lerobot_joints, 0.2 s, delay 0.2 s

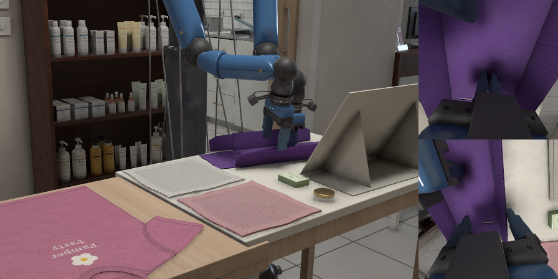R joints -20 20 73 5 -101 -61, 486 -50 851, -18 3 -98, 97 -14 -18, 82. L joints -23 5 83 0 -88 -79, 430 67 795, 0 0 -100, -98 21 0, 9. Torso joints 760. Base. Camera 1690 -1089 1272, -80 53 -26, 55 84 2
{"right_j1.pos": -19.6, "right_j2.pos": 19.7, "right_j3.pos": 72.5, "right_j4.pos": 5.2, "right_j5.pos": -101.4, "right_j6.pos": -61.5, "right_grip.pos": 87, "left_j1.pos": -22.9, "left_j2.pos": 4.6, "left_j3.pos": 83.4, "left_j4.pos": 0.1, "left_j5.pos": -88.1, "left_j6.pos": -79.1, "left_grip.pos": 9, "t1.pos": 759.6, "forward.pos": 0.0, "left.pos": 0.0, "turn_left.pos": 0.0}

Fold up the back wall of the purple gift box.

{"right_j1.pos": -22.0, "right_j2.pos": 14.5, "right_j3.pos": 79.2, "right_j4.pos": 3.4, "right_j5.pos": -99.6, "right_j6.pos": -59.1, "right_grip.pos": 85, "left_j1.pos": -22.6, "left_j2.pos": 4.9, "left_j3.pos": 81.2, "left_j4.pos": 0.1, "left_j5.pos": -86.2, "left_j6.pos": -79.0, "left_grip.pos": 9, "t1.pos": 758.5, "forward.pos": 0.0, "left.pos": 0.0, "turn_left.pos": 0.0}
